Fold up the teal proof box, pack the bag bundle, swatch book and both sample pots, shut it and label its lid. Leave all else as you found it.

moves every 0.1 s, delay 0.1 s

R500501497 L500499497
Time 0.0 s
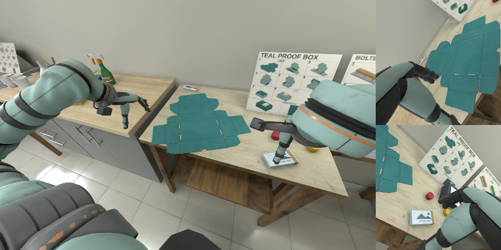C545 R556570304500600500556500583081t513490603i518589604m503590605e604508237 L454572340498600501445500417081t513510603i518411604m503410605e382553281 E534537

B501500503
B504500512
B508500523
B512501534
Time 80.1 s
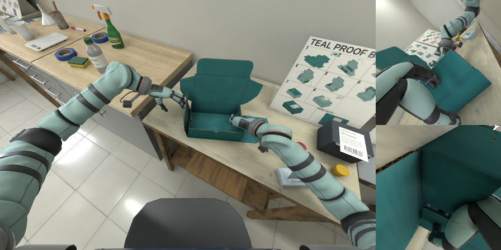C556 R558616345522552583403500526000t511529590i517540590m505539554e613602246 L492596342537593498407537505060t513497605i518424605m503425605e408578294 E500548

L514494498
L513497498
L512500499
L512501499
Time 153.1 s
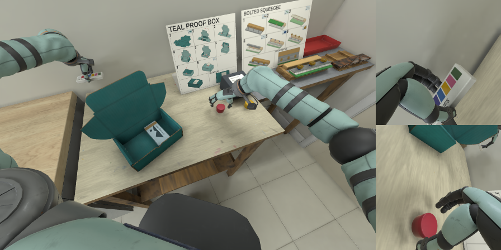C556 R537616358505598520402500522062t512502605i518576606m503576605e594571283 L387591389480598495523500403035t513486605i518438605m503439606e388532296 E515548

hold
hold
Rt500502500i500498500m500497500
R500499499t500508500i500493500m500492500
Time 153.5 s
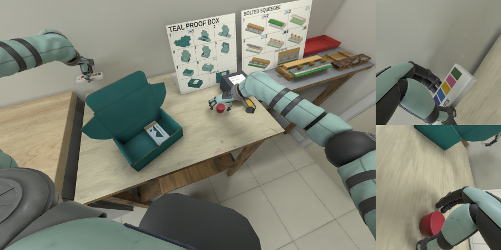C556 R537618358505598520403500522061t512502605i518576606m503576605e594571283 L387591389480598495523500403035t513486605i518438605m503439606e388532296 E515548

Rt500511500i500489500m500488500
Rt500511500i500489500m500488500
Rt500510500i500489500m500488500
Rt500510500i500488500m500488500
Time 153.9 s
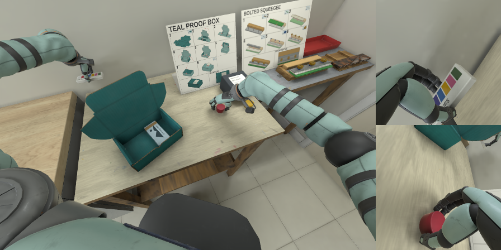C556 R537619358505598520403500522037t513514605i518564606m503563605e593572283 L387591389480598495523500403035t513486605i518438605m503439606e388532296 E515548

Rt500510500i500494500m500495500
Rt500500499i500499499m500499499
Rt501507498i500496498m500498498
Rt501513497i500492498m500495498
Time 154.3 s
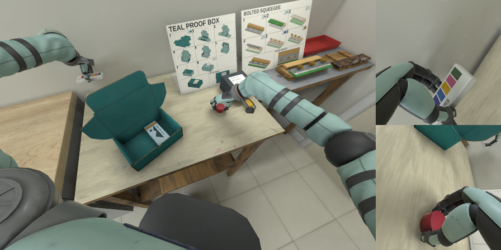C556 R537619358505598520403500522034t513514605i518560605m503561605e593572283 L387591389480598495523500403035t513486605i518438605m503439606e388532297 E515548

Rt501518496i499490498m500494498
hold
Ri499489497m501493498
hold
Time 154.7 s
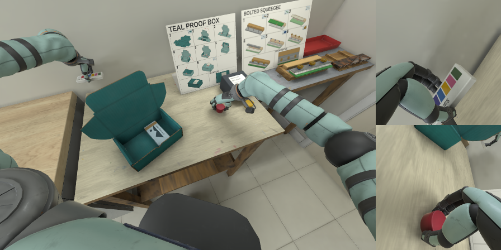C556 R537619358505598520403500522031t513516604i517560605m503560605e593572283 L387591389480598495523500403035t513486605i518438605m503439606e388532296 E515548

hold
R501476499
R500454498
R498448496
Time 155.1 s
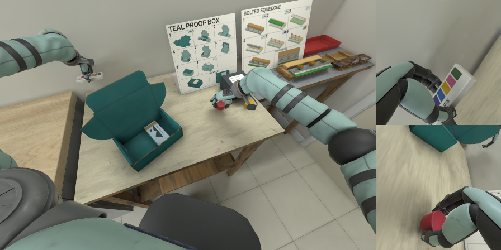C556 R537609358505598521403500522031t513516604i518559605m504560605e595567284 L387591389480598495523500403035t513486605i518438605m503439606e388532296 E515548

R493451493500498500500
R482461486500494500500e498478507
R470473478499491500500e493484507
R463485473499489500500
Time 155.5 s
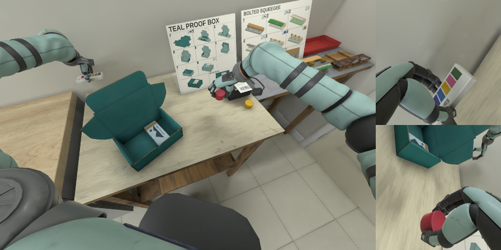C556 R528593353504598521401501515031t513516604i518559605m504560605e596557286 L387591389480598495523500403035t513486605i518438605m503439606e388532297 E515548

R460494471500488501500
R459498470500487501500
R459498469500487500500
R460498469500488500500
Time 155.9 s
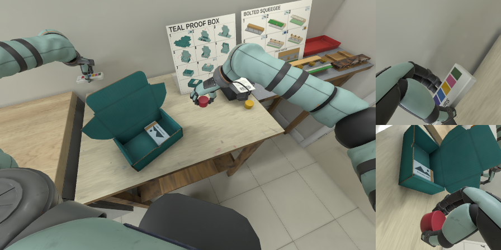C556 R510591340500598521400501496031t513516604i518559605m504560605e589558289 L387592389480598495523500403035t513486605i518438605m503439606e388532297 E515548

R459498470499488501500
R459499470499487501500
R459499470500487500500
R460498470500488500500
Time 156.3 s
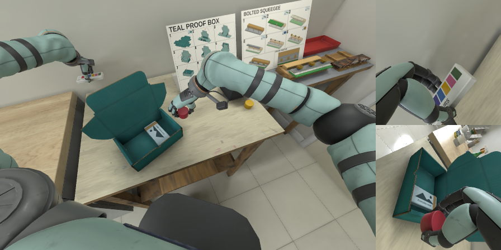C556 R494591329496598520402500479031t513516604i518559605m504560605e582558292 L387592389480598495523500403035t513486605i518438605m503439606e388532297 E515548

R460498470500488501500
R459498470500488501500
R459498470500488501500
R460500470500487500500
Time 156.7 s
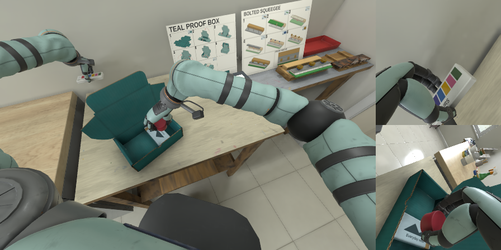C556 R473591315492598519409500459031t513516604i518559605m504560605e564558295 L387592389480598495523500403035t513486605i518438605m503439606e388532297 E515548

R461503473500488500500
R469518484500492501500
R479533495500495501500e478510495
R490536499e489503498
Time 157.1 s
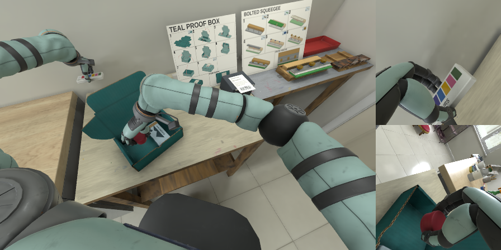C556 R460598308490598517415500448031t513516604i518559605m504560605e553560294 L388592389480598495523500403035t513486605i518438605m503439606e388532297 E515548

R498533500e496501499
R502529499e498503499
R502525499e498504498
R501520499e497504498
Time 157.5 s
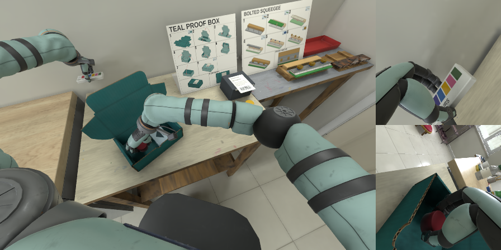C556 R458614308489598517415500447031t513516604i518559605m504560605e549562293 L388591389480598495523500403035t513486605i518438605m503439606e388532297 E515548

R501513499t500513498i500492499m500495499e497503499
R501506499t500504500i500497500m500498500
R501501499501500500500t500499500i500501500m500501500
Rt500499500m500501500
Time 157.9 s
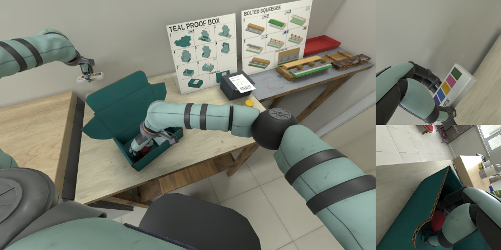C556 R458618308489598517415500447033t513514605i518560606m504561606e549562293 L388591389480598495523500403035t513486605i518438605m503439606e388532297 E515548

Rt500499500i500502500m500502500
Rt500498500i500502500m500503500
Rt500495500i500507500m500507500 Lt499487498i500504500
Rt500494500i500508500m500508500
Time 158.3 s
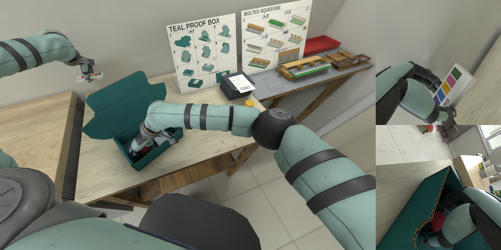C556 R458618308489598518415500447039t513512605i518563605m503564606e549562293 L387591389480598495523500403035t513486605i518438605m503439606e388532297 E515548

Rt500496500
Ri500504500
hold
hold
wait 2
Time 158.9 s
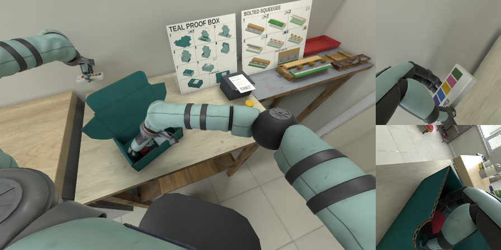C556 R458618308489598518415500447049t513508605i518570605m503570606e549562293 L388591389480598495523500403035t512486605i518438606m503439606e388532297 E515548

R501475499e500477505
R502451498t500498500i500503500m500503500e503460508
R505445495t500494500i500507500m500506500e509461506
R511449495500502500500e514467505
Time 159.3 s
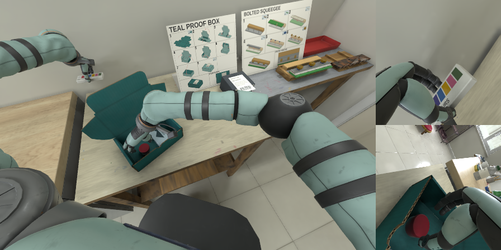C556 R459602308489598518415500447054t513506605i518573605m503573606e552549296 L388592389480598495523500403035t512486605i518438606m503439606e388532297 E515548

R526463504501507501500e529475504
R541479514502512502500e544484501
R549491520502514503500e548491498
R550497522502515503500
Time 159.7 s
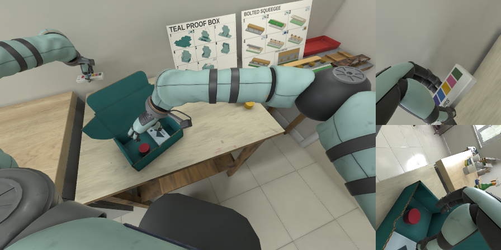C556 R474591313489597523408499461061t513502605i518577605m503576606e569540296 L388592389480598495523500403035t512486605i518438606m503439606e388532297 E515548

R549499523502515502500
R548499523502515502500
R548499523503516502500
R549499523503516502500
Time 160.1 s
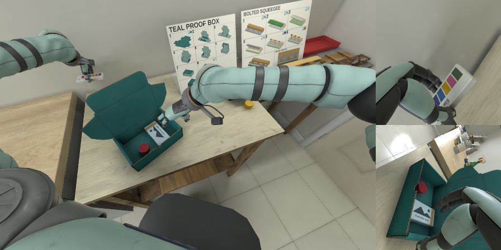C556 R493591323491596528402496481062t513502605i518577605m503576606e584539293 L387592389480598495523500403035t512486605i518438606m503439606e388532297 E515548

R550499523503515502500
R549499523503515502500e532498483
R548499523503516503500e529498482
R548499523503516503500
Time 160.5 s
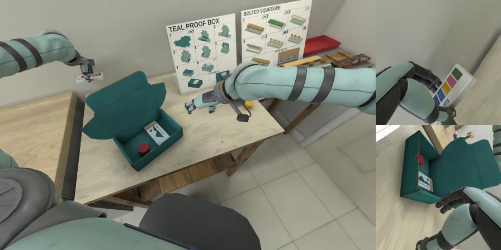C556 R517591335495594535401492507062t513502605i518577605m503576606e604538283 L387591389480598495523500403035t512486605i518438606m503439606e388532297 E515548

R548498523503516502500
R548499522503515502500
R548499523503515502500
R549499523503516502500
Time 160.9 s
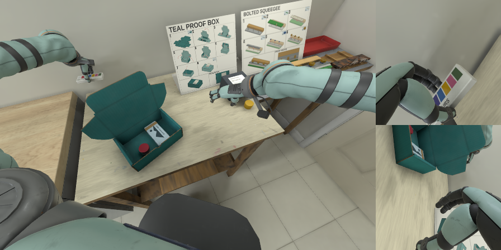C556 R538592346500592539405488530062t513502605i518577605m503576606e613539275 L387592389480598495523500403035t512486605i518438606m503439606e388532297 E515548

R549498523503516502500
R548499523504516503500
R548501523504516503500
R546505522503515502500e504504496
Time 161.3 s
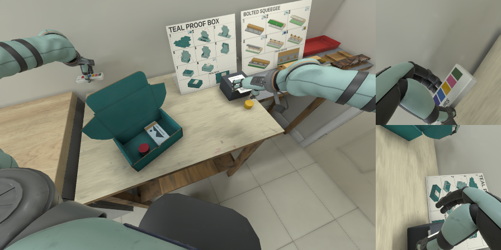C556 R560592357506590543416482551062t513502605i518577605m503576606e619541269 L387592389480598495523500403035t512486605i518438606m503439606e388532297 E515548

R534521516502511501500
R520534509502507501500
R509524503
hold
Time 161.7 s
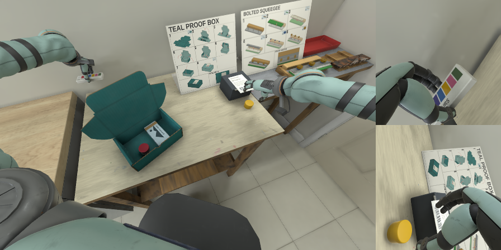C556 R570603362510590543423479560062t513502605i518577605m503576606e619547268 L387592389480598495523500403035t512486605i518438606m503439606e388532297 E515548

hold
R499498498
hold
R500499499
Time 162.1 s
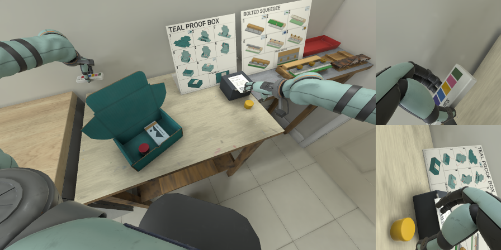C556 R570603362510589544423479560062t513502605i518577605m503576606e619547269 L387591389480598495523500403035t512486605i518438606m503439606e388532297 E515548

R501507500
R501521502
R502529502
R502537503
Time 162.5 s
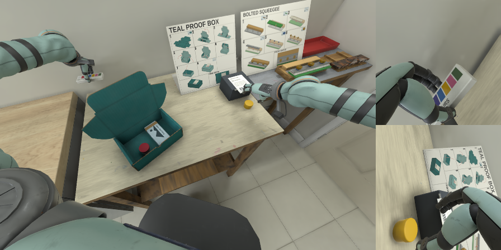C555 R570606364508588547423476559063t513502605i518576605m501579603e619551271 L387591390480598496523500403035t512486605i518438606m503439606e388532299 E515548

R503540504m502498503
R503542505m506494505
R502502507498500500500t500499500m509496508
Rm511495510 L502503508
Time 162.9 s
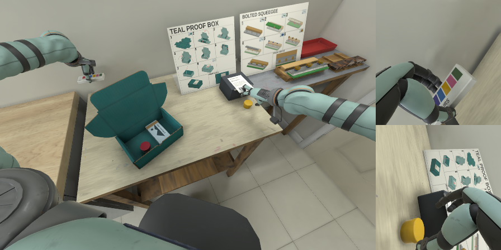C555 R571607365505585552424469557066t513502605i518577605m498584602e620555271 L387591391480598496523500403035t512486605i518438606m503439606e389533301 E515548

Rm508489506
Rm505491505
Ri498505500m505490505
R502506497496500497500t500504500i498501500m502493502
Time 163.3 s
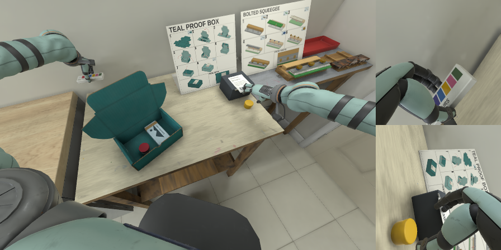C556 R570606365504585552424469557063t512501605i519573606m502580605e620553269 L387591390480598495523500403035t512486605i518438606m503439606e388532299 E515548

R504501491496498497500m501496500 Lt501487498i499505499m501508498
R505498485495493496500
R507497479496487494500t500501500i500499500m502502499
R507497479497483494500t500507500i500496500m502500500
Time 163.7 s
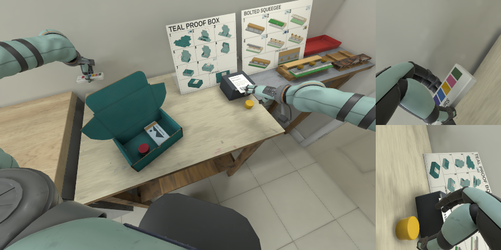C556 R572605359504587549419474552059t513505605i517575606m502579606e621549265 L387592389480598495523499403035t513486605i517438606m504439606e388532296 E515548

R505498483498481495500t501514500i500492500m501499500
R504502488498481496500t500499500i501500500m500498500
R503505493498481496500t500495500i501502500m500496500
R502506495498481496500m500496500
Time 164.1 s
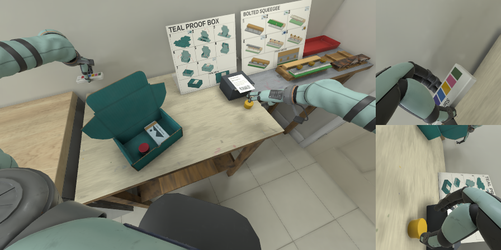C556 R574606353496588547405483525054t513509605i518572606m503579606e623557262 L387591389480598495523500403035t513486605i517438606m504439606e388532297 E515548

R502505495498482496500m500496500
R502503496499486497500t500502500i500499500m500500499
R502501497t500509500i499495500m500499500
Rt500501500i499500500m500499500
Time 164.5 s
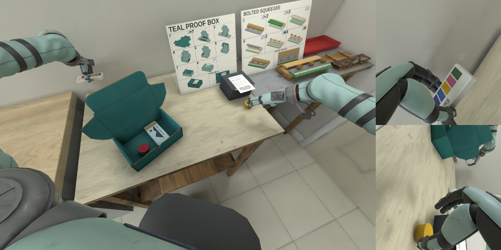C556 R574608352491589544401487505054t513508605i518572606m504576605e620560264 L387592389480598495523500403035t513486605i517438606m504439606e388532297 E515548

R500499499499500500500t500497500i500501500m500498500
R500499499
R501499499500500500500
hold
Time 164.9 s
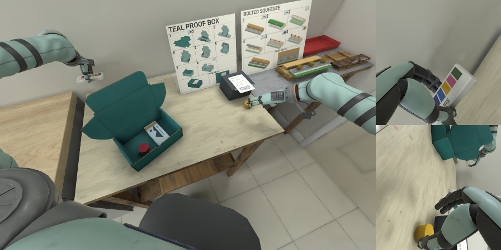C556 R574608352490590543401487505055t513506605i518573606m504574605e620560265 L387592389480598495523500403035t513486605i517438606m504439606e388532297 E515548

hold
R500499498
R499501500 Lt499487498
R497509508
R495518516
R494521519
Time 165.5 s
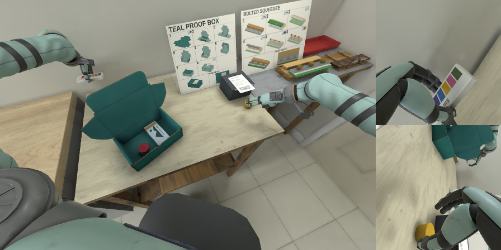C556 R573611355490590543401487505056t513505605i518573606m504574605e616563269 L387591389480598495523500403035t513486605i517438606m504439606e388532297 E515548

R494520518e476511519
R495516514
R496512509
R498508504t501501500i500499500m500497500
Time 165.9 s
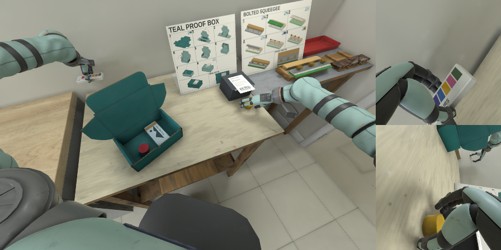C556 R571619362490590543401486505056t512505605i518573606m504574605e609567274 L387592389480598495523500403035t513486605i517438606m504439606e388532297 E515548

Rt502508500i500493500m500492500
Rt503512500i500490500m500488500
Ri500490500m500488500
R500506501t504513501i500489500m500488500
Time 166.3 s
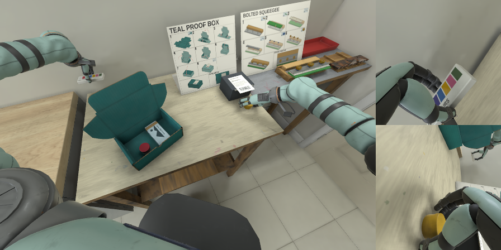C556 R571620364492590543401488506047t508506604i518566606m504565605e608567277 L387592390480598495523500403035t513486605i517438606m504439606e388532299 E515548

Rt505512501i500493500m500495500
Rt505512501i500493500m500495500
Rt506511500m500496499
Rt506503500i500496499m500498499
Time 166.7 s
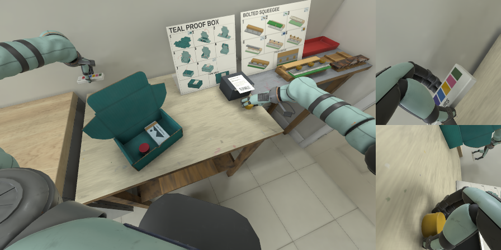C556 R571620364492590544401488506034t506511605i518557606m504558606e608567276 L387592390480598495523500403035t513486605i517438606m504439606e388532298 E515548

Rt507509499i500493498m500497499
Rt507516498i499490497m500495498
Rt507518498i499490497
Rt507520497i500489497m500494498
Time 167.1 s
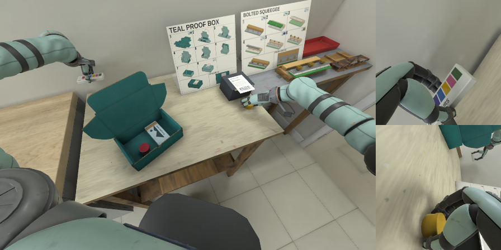C556 R571620364492590544401488506032t506510604i517555605m503556605e608567276 L387592390480598495523500403035t513486605i517438606m504439606e388532298 E515548

hold
Ri500489497
hold
hold
R503493491
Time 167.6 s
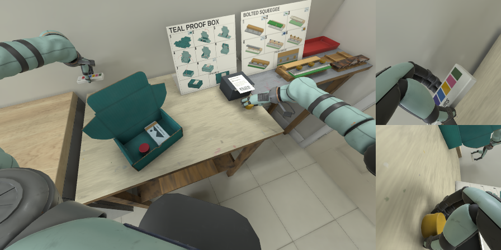C556 R571620364491590544401488506031t506510604i518554605m503555605e608567276 L387592390480598495523500403035t513486605i517438606m504439606e388532298 E515548

R506480482
R508465478
R506457475
R498454473500498500500t502519497m500495499e521472484
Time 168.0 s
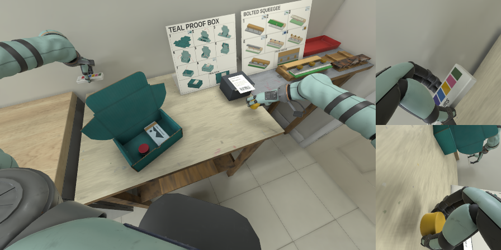C556 R573608355491590544401487506031t510511604i518555606m503555605e618560267 L387592389480598495523500403035t513486605i517438606m504439606e387532297 E515548

R487457474500497500500e515472488
R471471477499495501500t501520497e505482497
R457485480499493501500e497492506
R450494482500492501500t501519497e492497512
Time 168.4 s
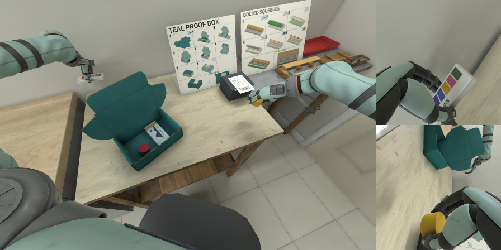C556 R561596346488590543401488499031t509511604i518555606m503555605e622551265 L387592389480598495523500403035t513486605i517438606m504439606e388532297 E515548

R449497483500492500500
R449497483500492500500
R449497483500492501500
R449497484500493501500t502517498i499490497
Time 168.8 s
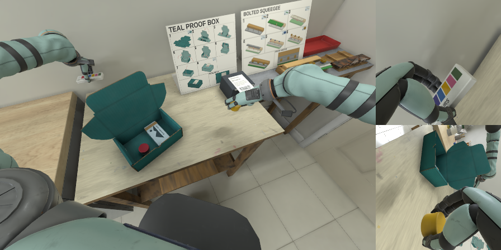C556 R538595339483590541402488488031t508511604i518555606m503555606e616550272 L387592389480598495523500403035t513486605i517438606m504439606e388532297 E515548

R449499483500493500500t502515498i499491497m501495498
R449498484500492500500t502514498e474497523
R449498484500492501500t502516498i499490497e471497523
R449498483500493501500t502518498i500489497
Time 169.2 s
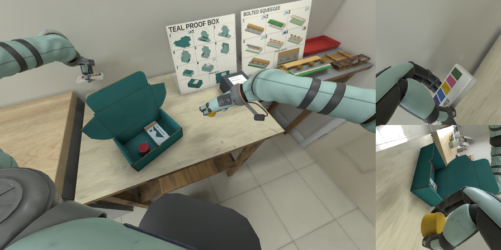C556 R515595332479590539404488476031t508511604i518555605m504555605e605549282 L387592389480598495523500403035t513486605i517438606m504439606e388532297 E515548

R449498483500493500500t502519497m500494498
R450498484500492500500
R450497484500492501500
R450497484500493501500e460499516
